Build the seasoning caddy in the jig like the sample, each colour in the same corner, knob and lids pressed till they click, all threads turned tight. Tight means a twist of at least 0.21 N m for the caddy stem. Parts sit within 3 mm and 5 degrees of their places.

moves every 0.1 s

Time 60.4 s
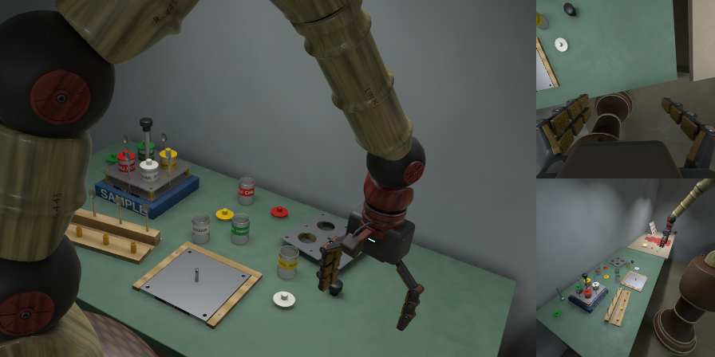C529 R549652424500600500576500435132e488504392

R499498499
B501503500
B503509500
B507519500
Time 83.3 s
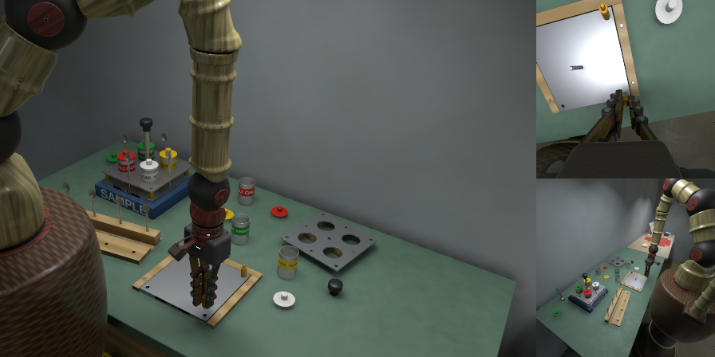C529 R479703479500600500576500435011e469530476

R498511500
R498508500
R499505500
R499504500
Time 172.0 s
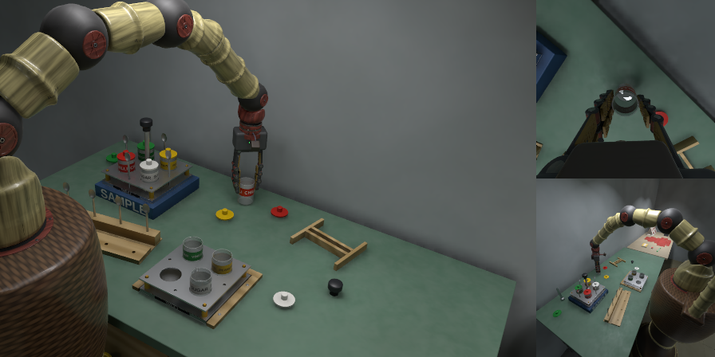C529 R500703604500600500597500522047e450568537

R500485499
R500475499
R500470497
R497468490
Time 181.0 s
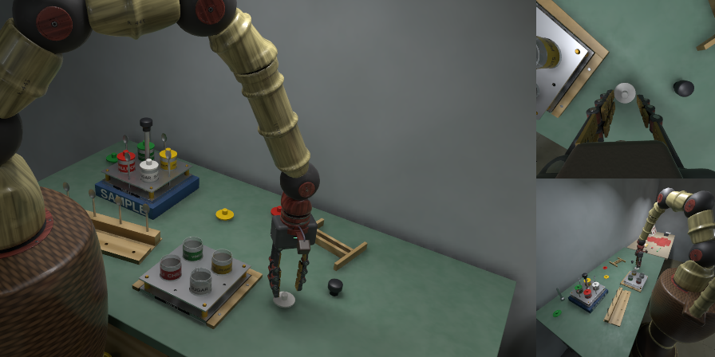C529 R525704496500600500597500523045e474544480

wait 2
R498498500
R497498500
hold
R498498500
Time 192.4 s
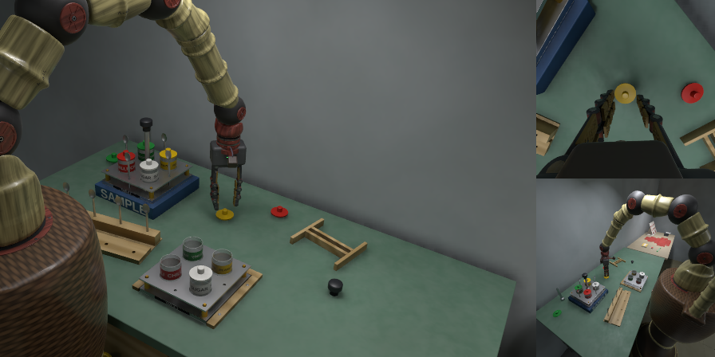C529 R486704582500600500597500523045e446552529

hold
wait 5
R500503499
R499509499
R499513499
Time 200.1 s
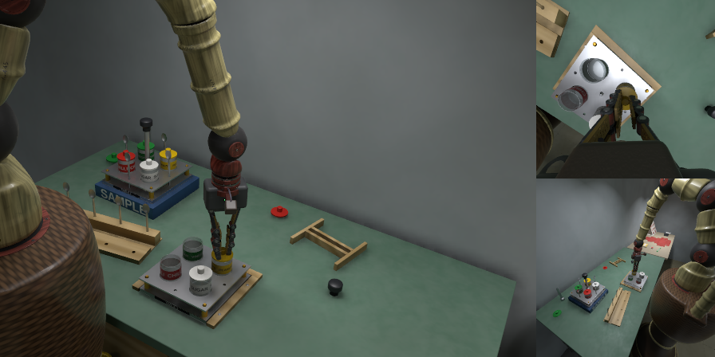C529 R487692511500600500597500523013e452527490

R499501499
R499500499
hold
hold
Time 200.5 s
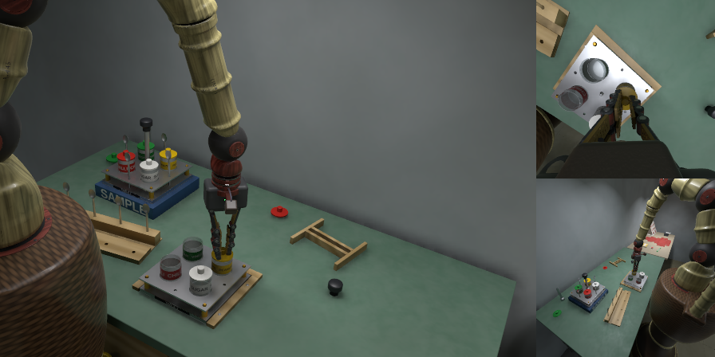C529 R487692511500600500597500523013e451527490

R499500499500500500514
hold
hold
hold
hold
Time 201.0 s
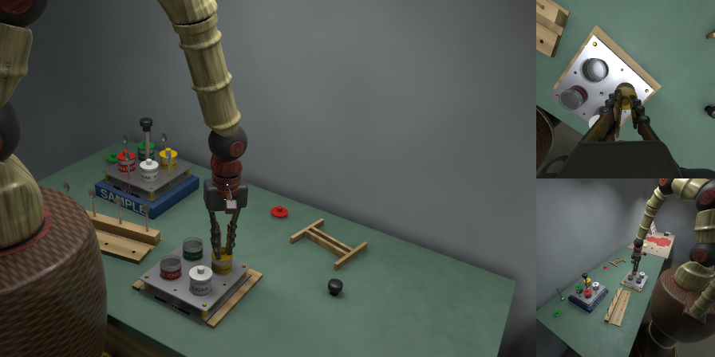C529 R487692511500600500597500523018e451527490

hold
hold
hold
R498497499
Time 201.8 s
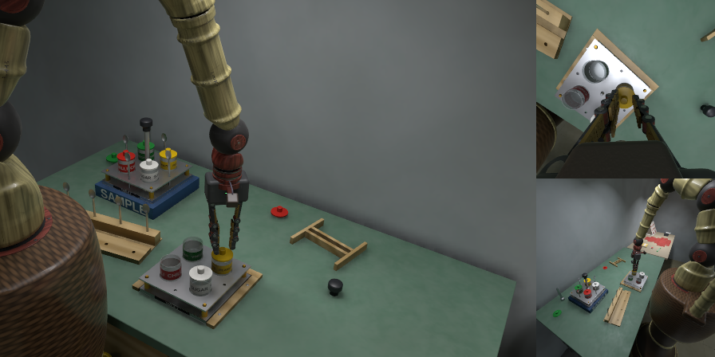C529 R488688513500600500597500523028e449524490

R514489534
R517495542
R520500548
R521504551
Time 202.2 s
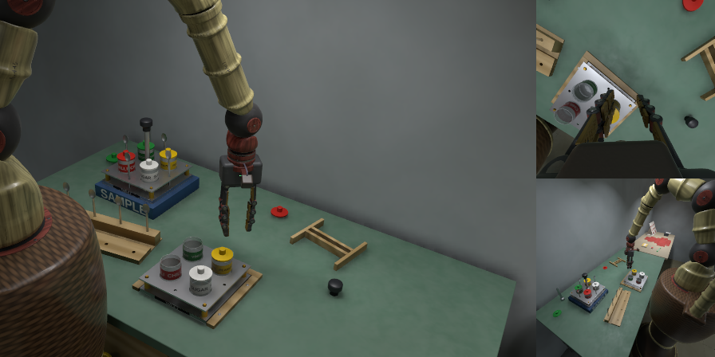C529 R496686529500600499597501523045e451527497

R521507551
R521508551
R522508551
R522508551
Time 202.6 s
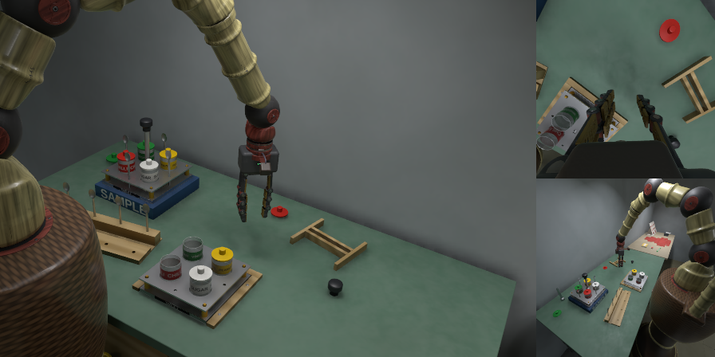C529 R506689550499600499597501523045e455538508

R521509552
R521509551
R522509551
R521510548
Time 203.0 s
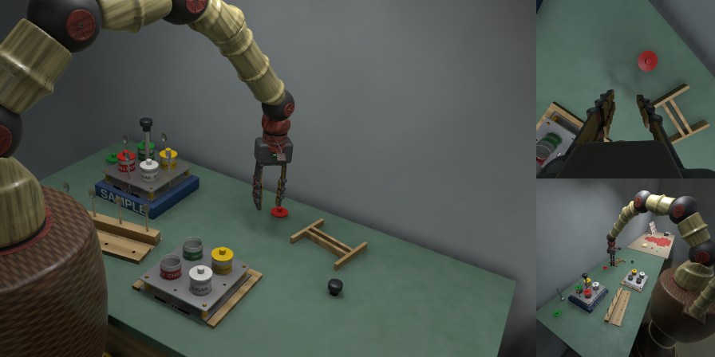C529 R516694571499600499597501523045e460553519

R519515544
R515517536
R511516527
R508512517
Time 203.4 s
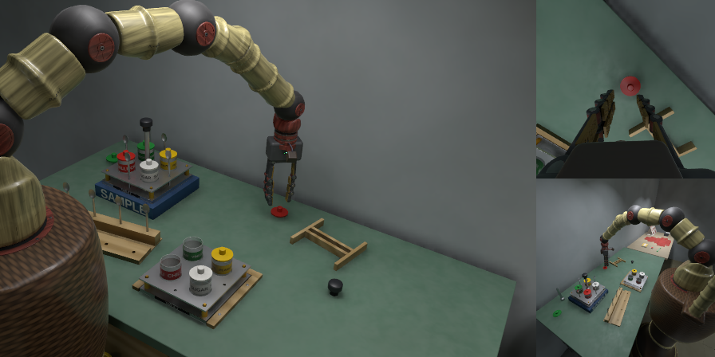C529 R524700586499600499597501523045e463570527

R504508509
R502504503
hold
R500499499
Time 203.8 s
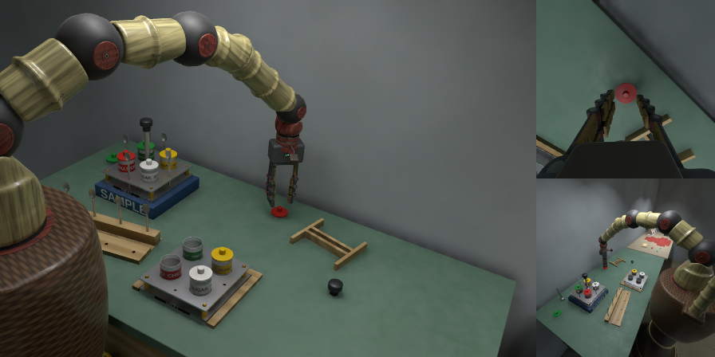C529 R526703590500600499597500523045e464574528

hold
hold
hold
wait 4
R500504499
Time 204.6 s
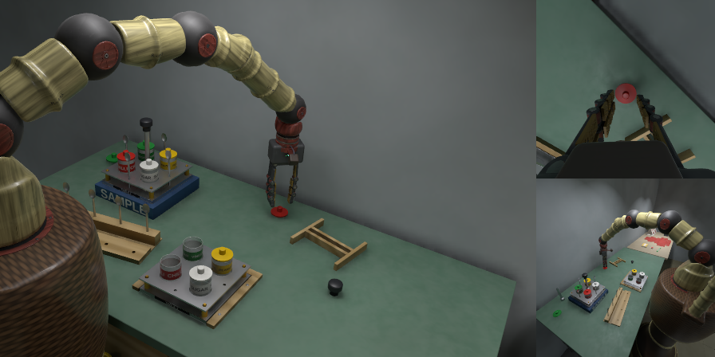C529 R526704590500600500597500523045e464574528

R500510499
R499514499
R499511500
R499508499
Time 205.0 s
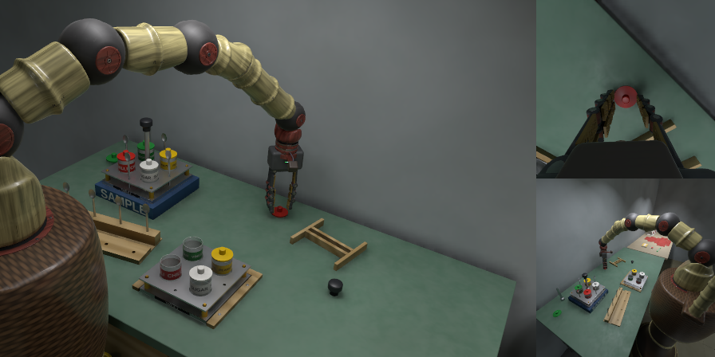C529 R526709590500600499597501523045e464579529

R499505499501500500460
R500503499501500500460
R499503499500500500460
hold
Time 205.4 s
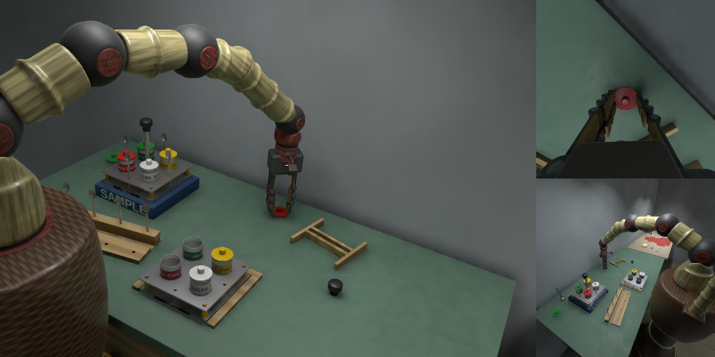C529 R526711590500600500597500523038e464581529

R499500499500500500460
hold
R499500498
hold
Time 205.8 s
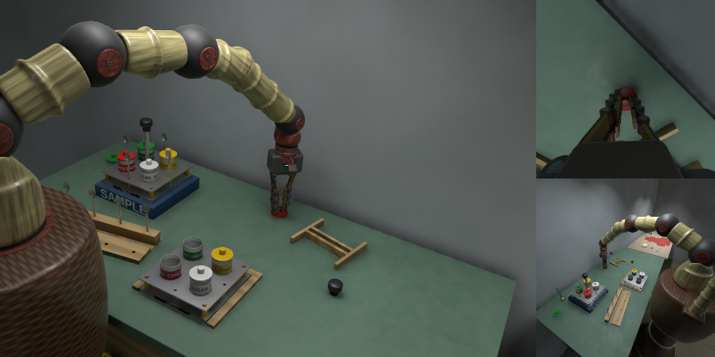C529 R526711590500600500597500523015e464581529

hold
hold
hold
R500498498
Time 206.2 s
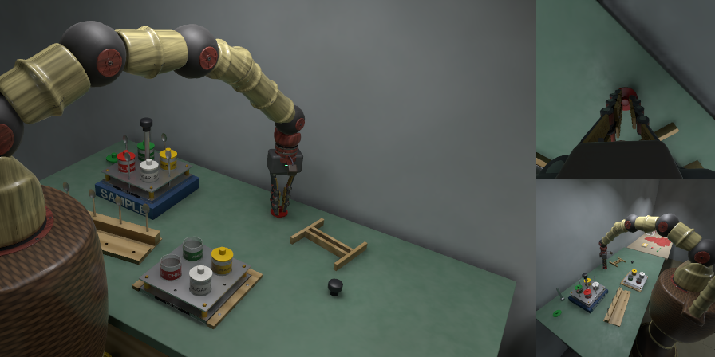C529 R526711590500600500597500523013e464581529

hold
hold
R499498498
hold
R499496498
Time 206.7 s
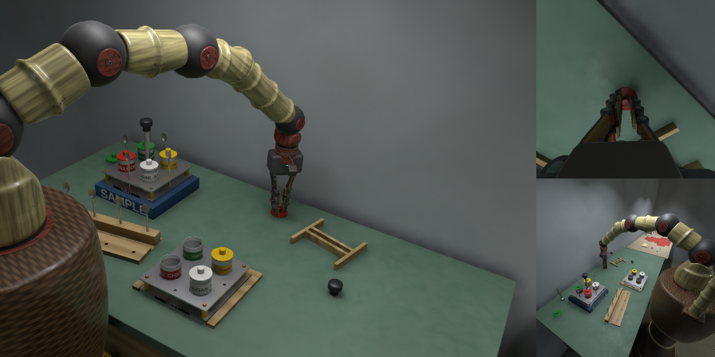C529 R526711590500600500597500523013e464581529

R499488499
R499479498
R495473491
R488472482500500500500
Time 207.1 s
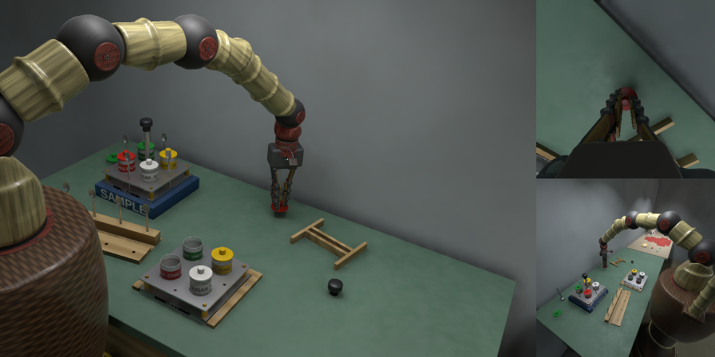C529 R525706590500600500597500523013e463574528

R481474473
R476476466
R471483458
R469486455
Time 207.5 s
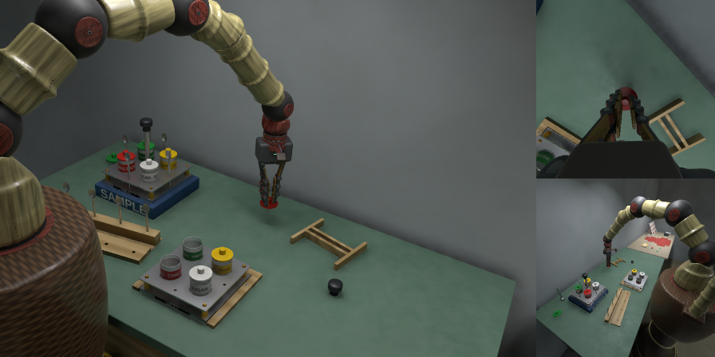C529 R515696576501600501597499523013e459555522

R468489453
R468488453
R467489452
R467488453
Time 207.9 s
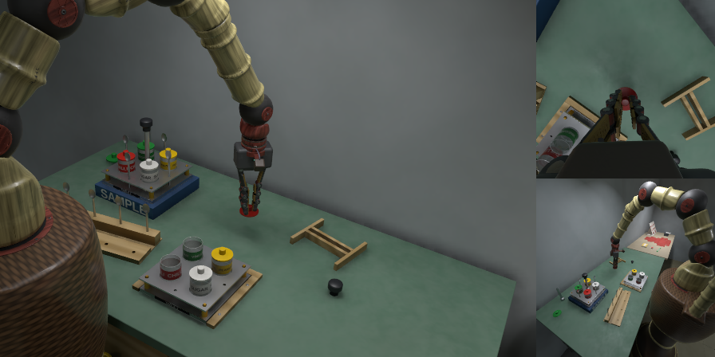C529 R501692558501600501597499523013e452540513

R467489453
R468488453
R468489453
R468488453
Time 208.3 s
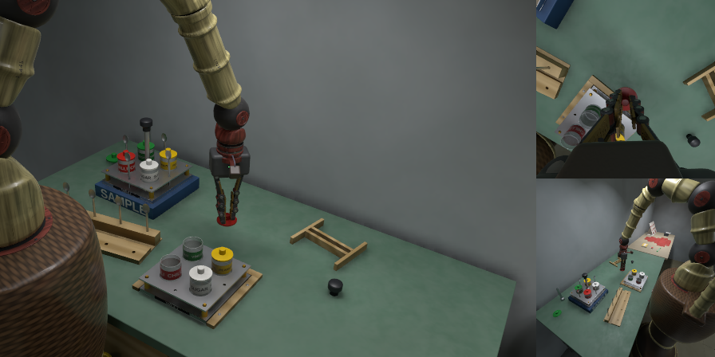C529 R486688540500600501597499523013e446529504

R467489453
R467488453
R467489453
R468490454
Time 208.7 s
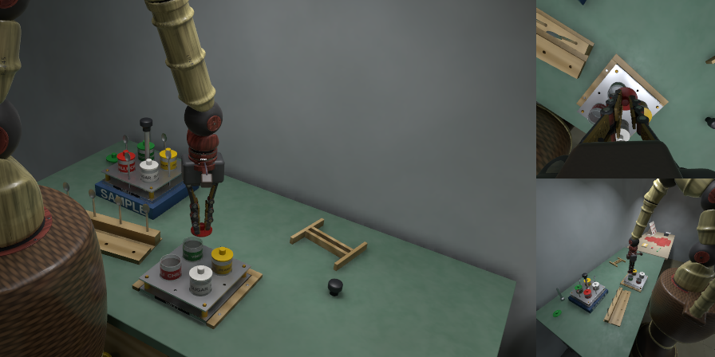C529 R472684522500600501597499523013e438519494

R470495457
R474500462
R480505470
R486506479
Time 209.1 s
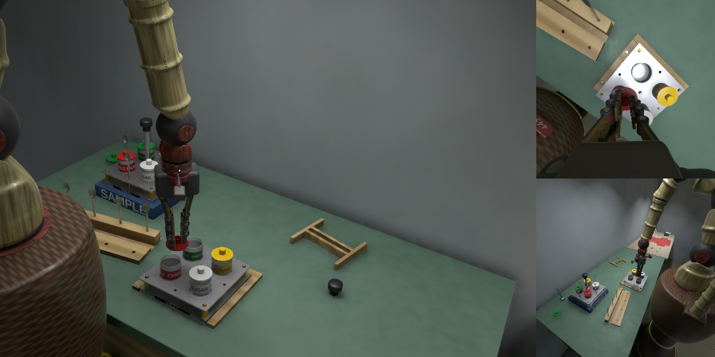C529 R460684507500600501597500523013e434515487

R491505487
R495504492
hold
R499500498
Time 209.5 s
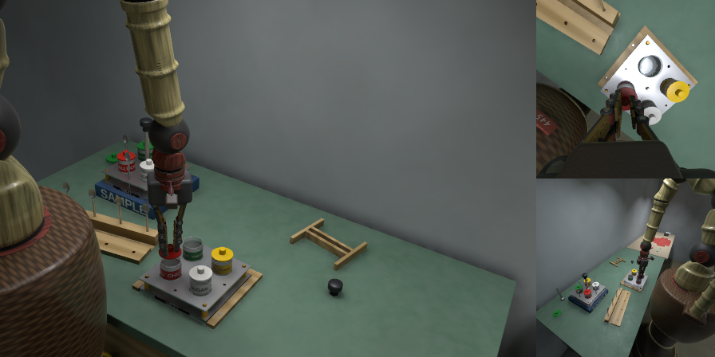C529 R457686503500600500597500523013e435516487

hold
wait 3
R500499500
hold
hold
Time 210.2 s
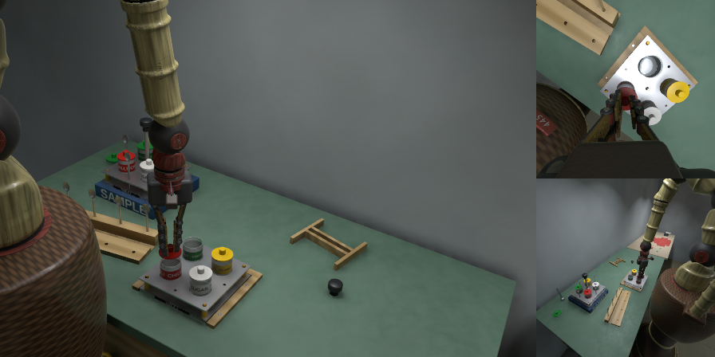C529 R457686504500600500597500523013e435516487

hold
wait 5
R500503499
R500507499
R500509499
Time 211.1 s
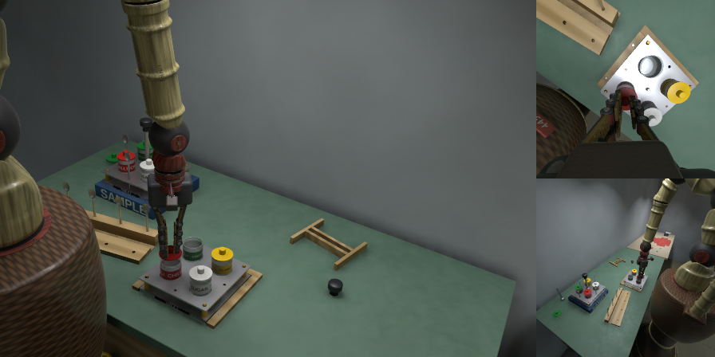C529 R457688504500600500597500523013e436518488

R500508499
R500506499
R500505499
R499506498
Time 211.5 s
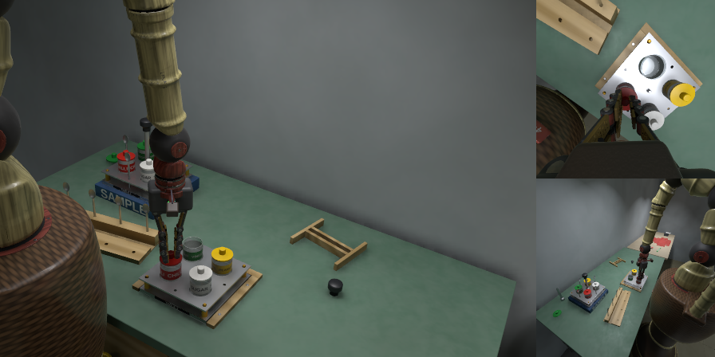C529 R458691504500600500597500523013e438520489

R498508498
R498508498
R498511497
R497514497
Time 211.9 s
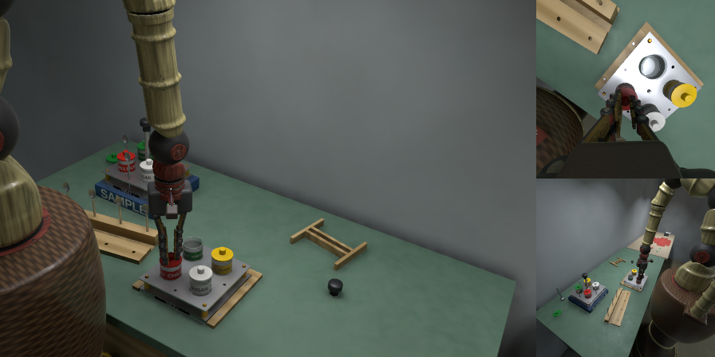C529 R457692504500600500597500523013e439521490

R497516497
R497517496500500500500
R497516497
R497512497
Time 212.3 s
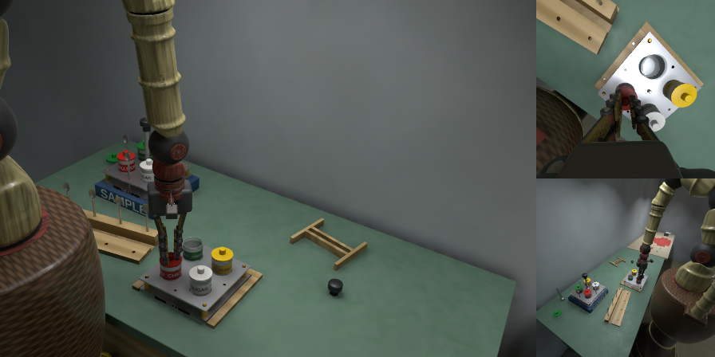C529 R457692504500600500597500523013e439522490

R498507498
R499504498
R499501499
R499500499
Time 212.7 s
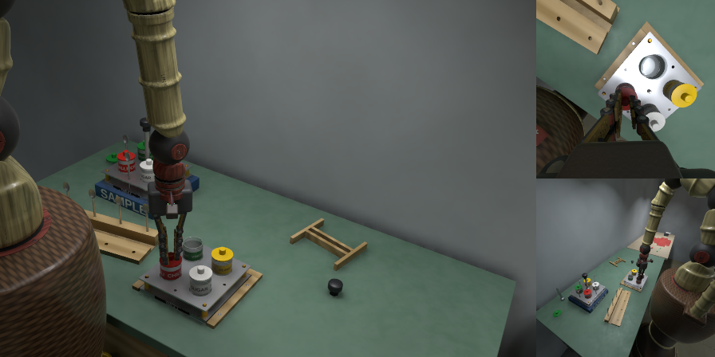C529 R457692504500600500597500523013e438521490

hold
hold
R499500499500500500514
hold
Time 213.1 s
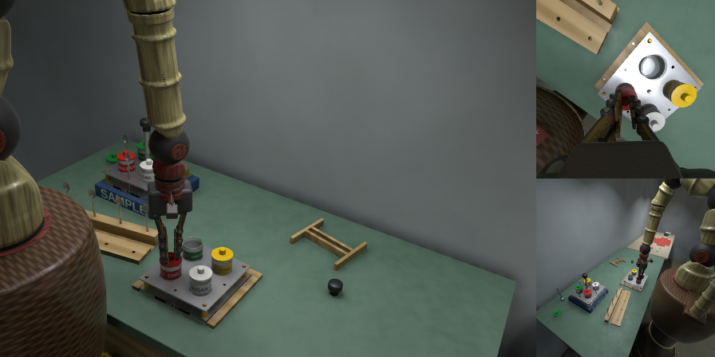C529 R457692504500600500597500523013e438521490

hold
hold
hold
hold
hold
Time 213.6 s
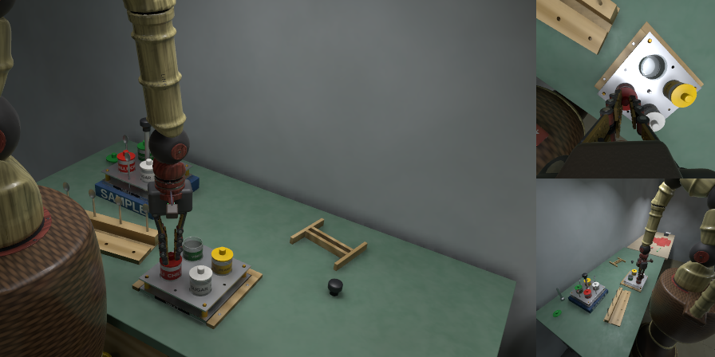C529 R457692504500600500597500523015e438521490

hold
hold
hold
R499497498
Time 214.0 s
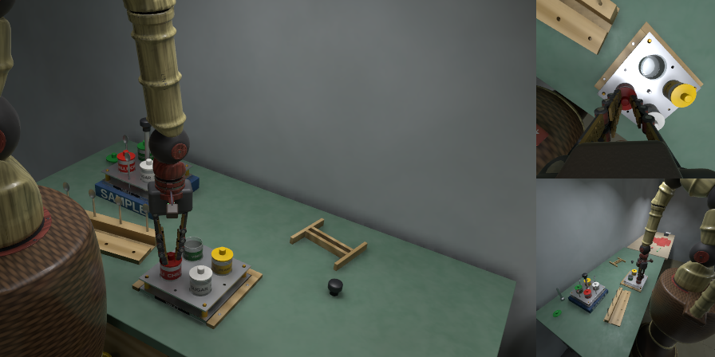C529 R458692504500600500597500523026e438521490

R499492498
R497485503500500500518
R493479511
R488477522500501500500
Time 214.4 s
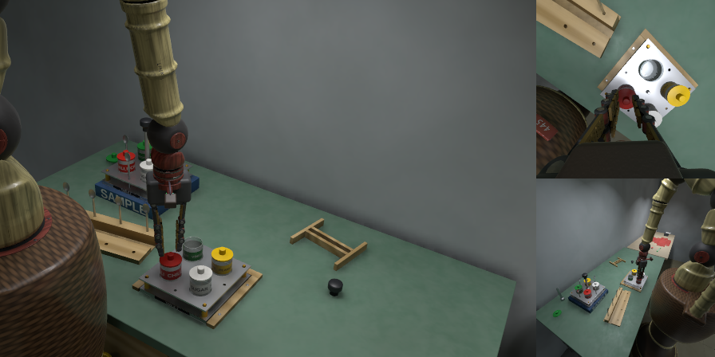C529 R456686507500600500597500523027e434517489

R483477531
R480478539501501500500
R477479544
R475480547501501501500
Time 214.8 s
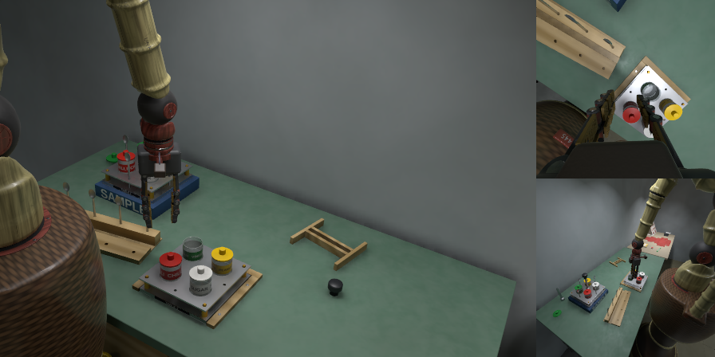C529 R449677523501600500598499521045e424512493

R475480547500501501500
R476480548
R475480547501501501500
R475480548501502501500
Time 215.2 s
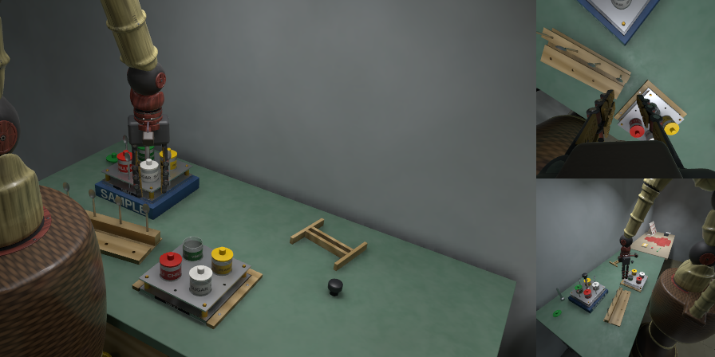C529 R440670543501600499598499520045e415509499

R475480547
R475480548
R475481548501501501500
R476481548
